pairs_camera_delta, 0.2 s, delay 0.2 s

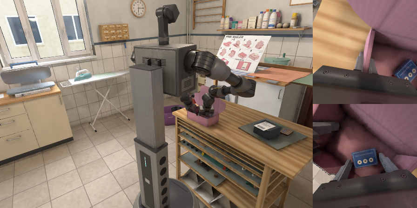R 399 116 1512, 7 73 68, 100 -3 -6, 81. L 335 79 1630, 47 63 62, 60 29 -74, 9. Base. Camera 1609, -6 -92 -40

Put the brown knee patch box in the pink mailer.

R: position x=-2 y=-64 z=-38 rotation rx=+0.2 ry=+0.0 rz=+0.0 grip=+3 | L: position x=+1 y=+1 z=+0 rotation rx=+0.3 ry=+0.1 rz=-0.3 grip=-9
